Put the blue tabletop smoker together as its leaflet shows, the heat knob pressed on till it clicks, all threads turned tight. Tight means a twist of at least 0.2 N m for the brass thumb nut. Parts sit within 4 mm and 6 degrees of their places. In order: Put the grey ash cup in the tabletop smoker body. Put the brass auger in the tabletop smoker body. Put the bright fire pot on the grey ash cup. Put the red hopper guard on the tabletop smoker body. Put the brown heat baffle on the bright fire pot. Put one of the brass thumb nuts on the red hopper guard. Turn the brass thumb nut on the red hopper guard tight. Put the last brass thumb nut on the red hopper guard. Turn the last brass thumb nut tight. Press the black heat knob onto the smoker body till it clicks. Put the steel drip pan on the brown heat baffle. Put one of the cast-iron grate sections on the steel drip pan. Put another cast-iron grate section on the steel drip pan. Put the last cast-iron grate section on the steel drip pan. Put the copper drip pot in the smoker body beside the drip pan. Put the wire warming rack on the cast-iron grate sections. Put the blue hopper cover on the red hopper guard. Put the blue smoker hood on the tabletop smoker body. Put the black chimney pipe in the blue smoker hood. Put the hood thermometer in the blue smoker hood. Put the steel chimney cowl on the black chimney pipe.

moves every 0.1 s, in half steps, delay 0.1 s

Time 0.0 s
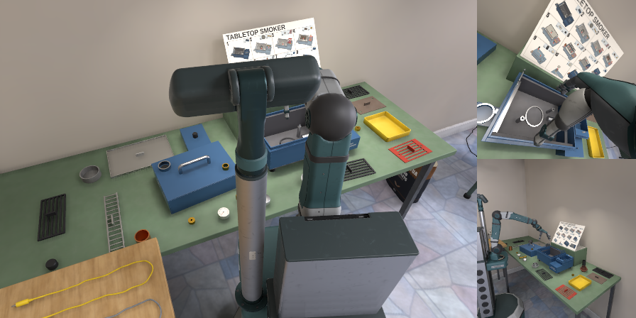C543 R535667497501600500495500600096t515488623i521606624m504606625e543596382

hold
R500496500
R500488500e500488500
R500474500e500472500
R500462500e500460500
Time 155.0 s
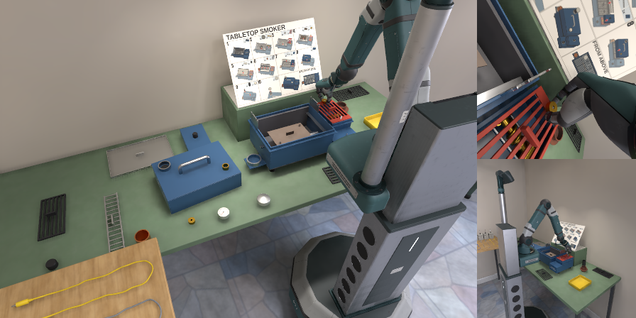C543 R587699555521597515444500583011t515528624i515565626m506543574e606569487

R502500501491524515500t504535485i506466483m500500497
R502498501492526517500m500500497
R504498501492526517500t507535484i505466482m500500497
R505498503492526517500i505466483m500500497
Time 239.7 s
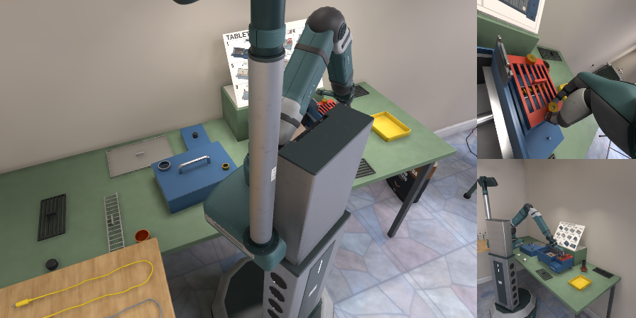C543 R600699525502600499558499581014t515526625i515565626m507545570e551579455

Rt487504500i513496500
Rt487507500i513494500
Rt494509500i507492500
Rt503512499i498489498
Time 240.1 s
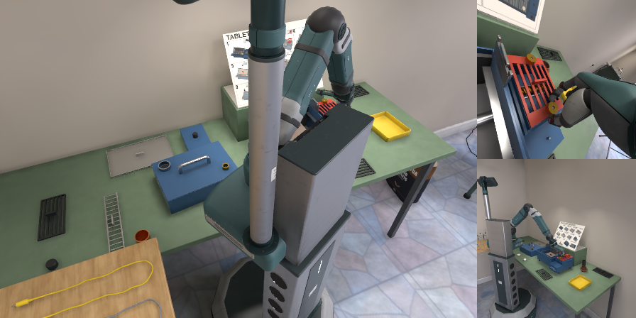C543 R600699525502600499558499581010t501529624i530562626m507545570e551579455

Rt510515498i492484496
Rt512515497i492484494
Rt514511499i494487496
Rt514511498i494488495
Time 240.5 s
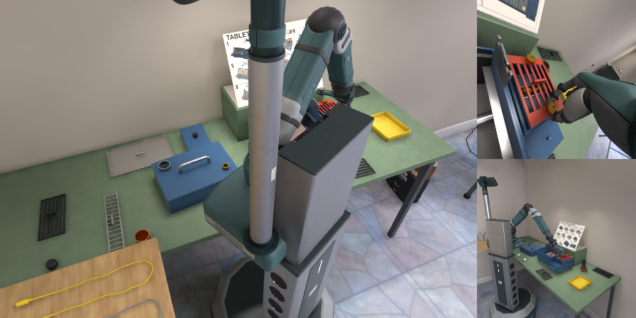C543 R600699525502600499558499581002t503534624i528557626m507545570e551579455

Rt514511497i493488494
Rt514513496
Rt514514495i494486493
Ri495485494
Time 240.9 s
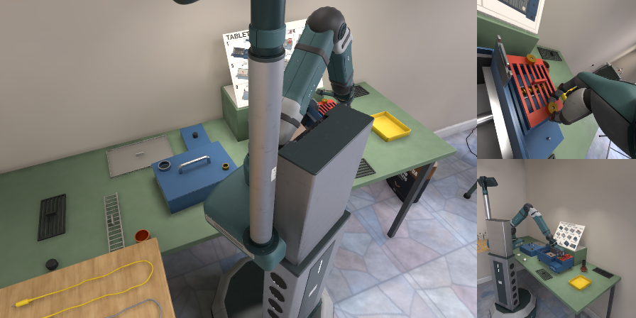C543 R600699526502600499558499581006t506531625i524559626m507545570e551579455

Rt513517495i495484494
Rt512518494
Ri499483494
Rt502498499i499502499
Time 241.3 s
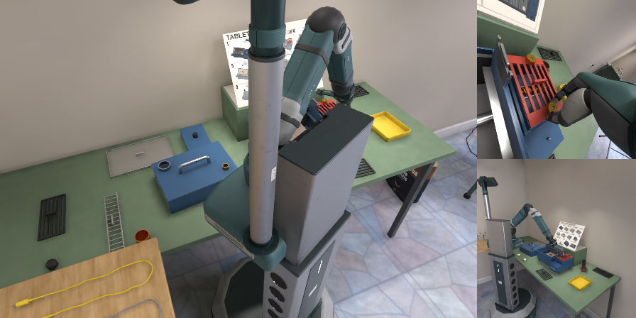C543 R600699526502600499558499581010t513528625i516562626m507545570e551579455

Rt500496500i500504500
R500500500t498496500i502504500
Rt493499500i507501500
Rt488502500i512498500
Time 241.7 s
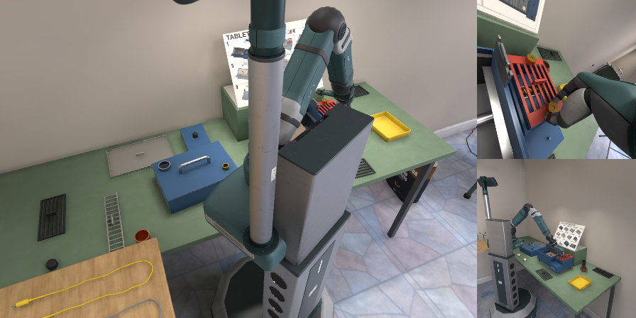C543 R600699525502600499558499581015t515525624i516566626m507545570e551579455

Rt486506500i513494500
Rt490508500i509493500
Rt499510499i501490498
Rt508514498i494486496
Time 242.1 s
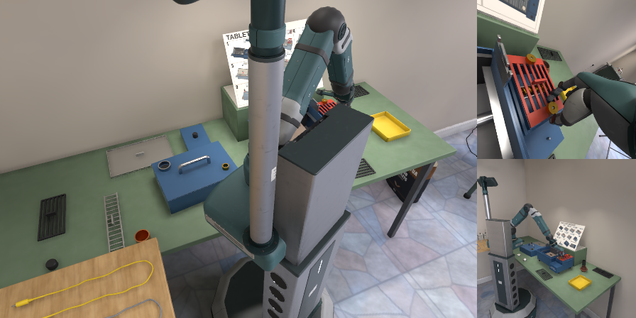C543 R600699526502600499558499581009t501529625i530561626m507545570e551579455

Rt513516497i492484494
Rt514511499i493487496
Rt514511498
hold
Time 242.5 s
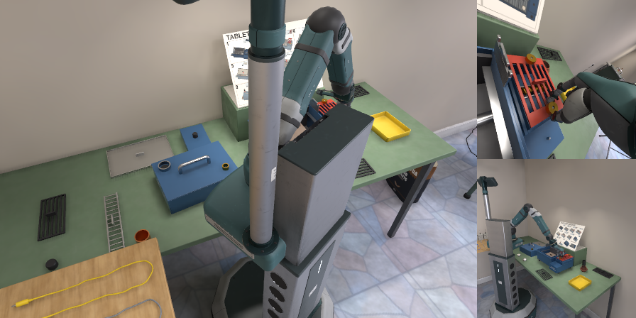C543 R600699525502600499558499581003t503533625i528557625m507545570e551579455

Rt514513496i494487494
Ri493487493
Rt514515495i493486493
Rt514516495
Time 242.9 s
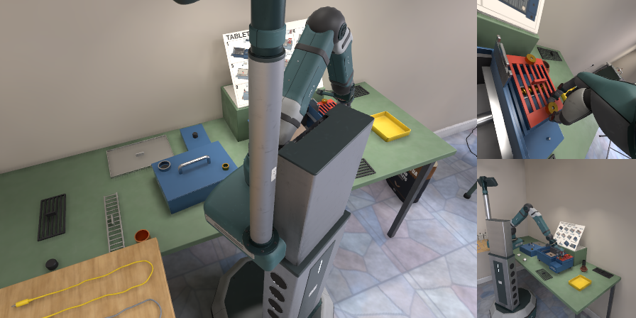C543 R600699526502600499558499581006t506531625i524559626m507545570e551579455

Ri497484494
Rt511518494i498484494
Rt504500500i496501500
Rt502497499i498504500
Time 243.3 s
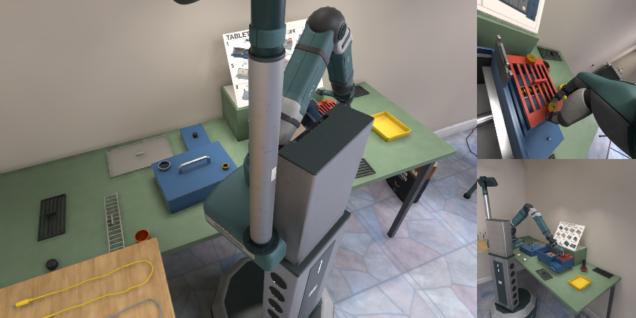C543 R600699526502600499558499581010t513528625i517562626m507545570e551579455

Rt500496500i500504500
Rt496498499i504502499
Rt490501500i510499500
Rt486505500i513496500
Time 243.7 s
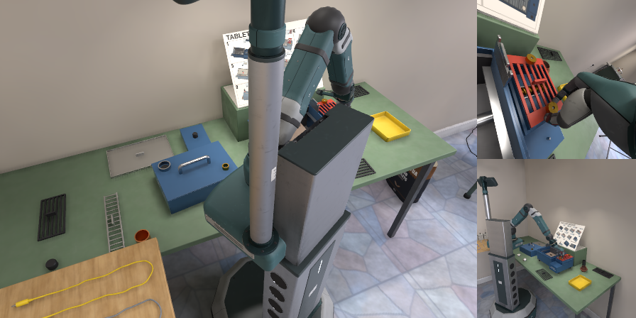C543 R600699526502600499558499581016t514525624i516566626m507545570e551579455

Rt487507500i512494500
Rt495509499i505492499
Rt505513499i497488498
Rt512516498i492484495
